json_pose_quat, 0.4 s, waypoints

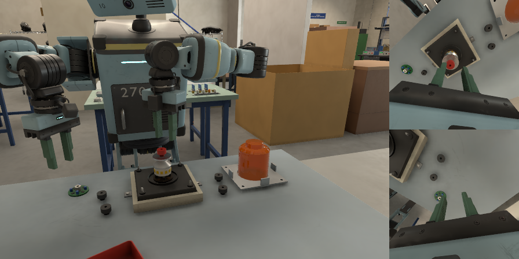R 493 -253 145, 0 1 -100, 79 -62 -1, 37. L 462 8 170, 0 0 -100, 75 67 0, 36. Base. Camera 1128 -97 404, -91 26 -31, 28 96 -1
{"right": {"position": [0.493, -0.253, 0.145], "rotation": [0.005, -0.899, -0.439, 0.000], "gripper": 0.037}, "left": {"position": [0.462, 0.008, 0.170], "rotation": [0.002, -0.409, -0.913, -0.001], "gripper": 0.036}, "base": [0.000, 0.000, 0.000]}

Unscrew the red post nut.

{"right": {"position": [0.493, -0.252, 0.144]}, "left": {"position": [0.463, -0.005, 0.172], "rotation": [0.000, -0.472, -0.882, 0.003]}}
